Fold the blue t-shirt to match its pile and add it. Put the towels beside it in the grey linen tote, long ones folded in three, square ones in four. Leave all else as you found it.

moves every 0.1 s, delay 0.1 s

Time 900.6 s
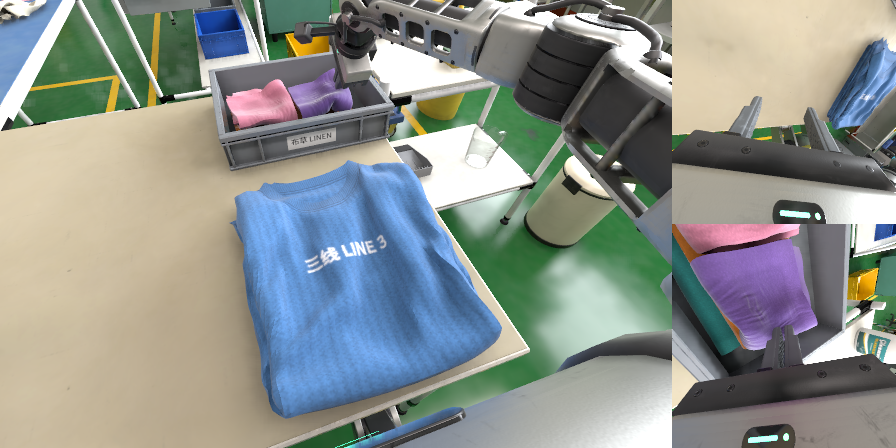C553 R500580403483583553474444579004e557533319 L385563260544588520580452535060e378523179 E483553

R504482488
R508478481500500500509
R510475478
R509475477500500500509
R509476477
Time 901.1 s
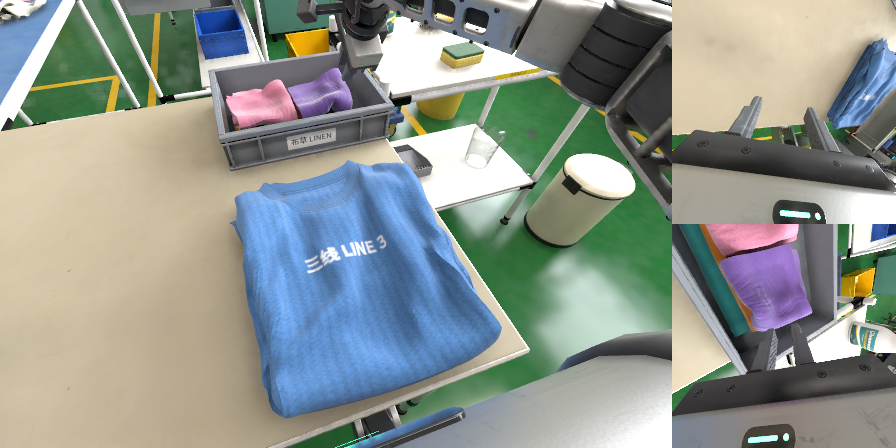C553 R503569393483583554474444579030e568528318 L385563260544588520580452535060e378523179 E483553

R509476476499499500506
R511477473494499502500
R513478470490498503506
R514479468487498504500
R514479467486497504506
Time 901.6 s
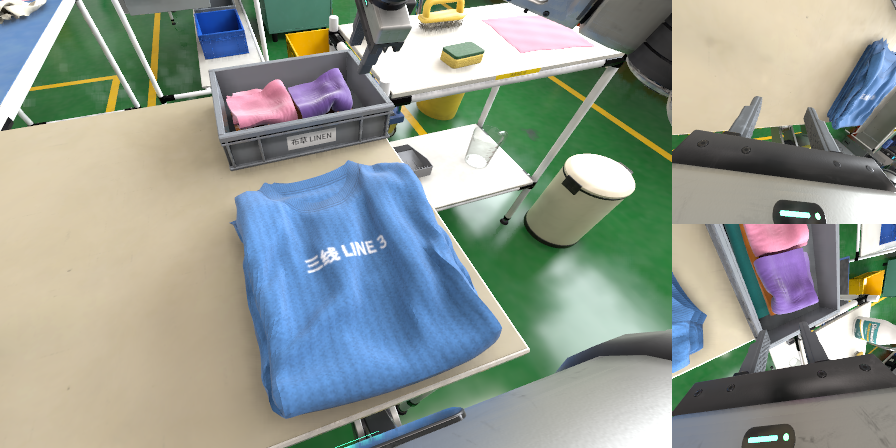C553 R510557379479587543475452584042e579524315 L385563260544588520580452535060e378523179 E483553

R514478467486497504500
R514478468487498504506
R514479468487498504500
R514479467486497504506
R514478467486497504500
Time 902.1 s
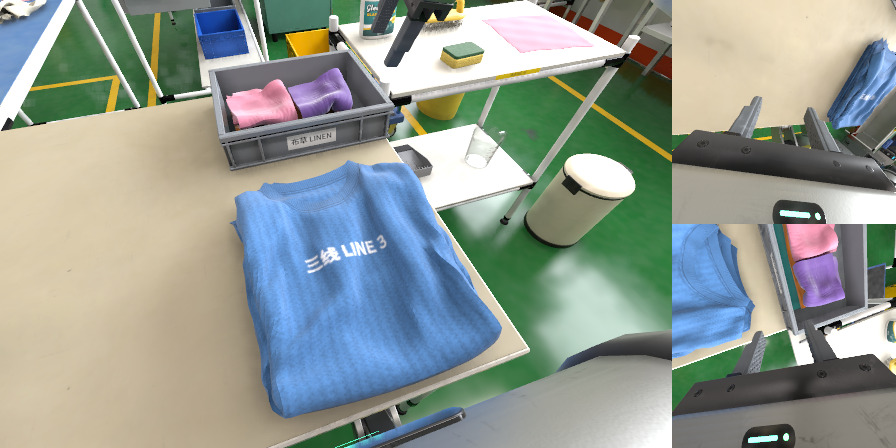C553 R517545361471593521474471592060e588520310 L385563260544588520580452535060e378523179 E483553

R514480470487497503500
R509488481492498502500
hold
hold
R499500500499500500500
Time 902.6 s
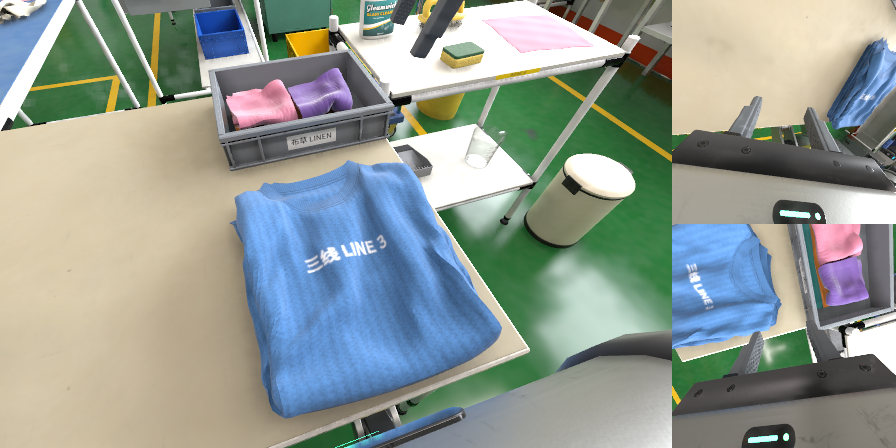C553 R521540353467594509472481594060e591519308 L385563260544588520580452535060e378523179 E483553

hold
hold
hold
hold
hold
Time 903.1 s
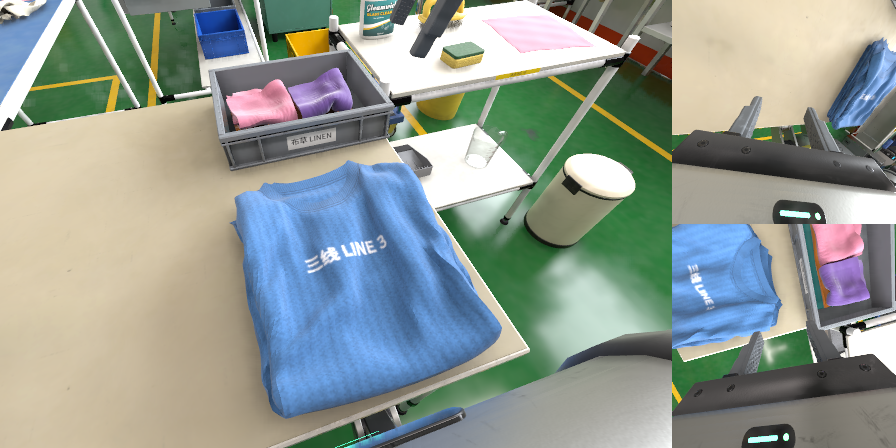C553 R521540353467594508472482594060e591519309 L385563260544588520580452535060e378523179 E483553

hold
hold
hold
hold
hold
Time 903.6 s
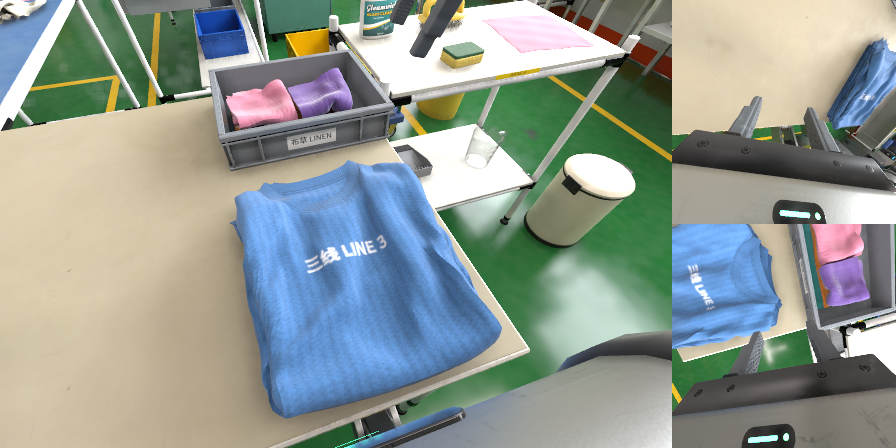C553 R521540353467594508472482594060e591519309 L385563260544588520580452535060e378523179 E483553

done
